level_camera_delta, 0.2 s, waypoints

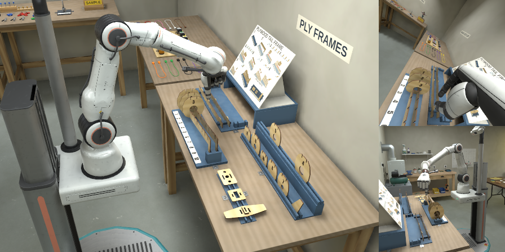R 86 831 1492, 2 99 13, 9 -13 99, 3, tips 21 49 176, 23 84 179, 9 62 105, -14 57 94, -31 55 84. Base. Camera 1051, 0 56 83, 100 0 0

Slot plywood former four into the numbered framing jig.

R536492459499515500501t500500500i500500500m500500499r500500499l500500500 B500500500
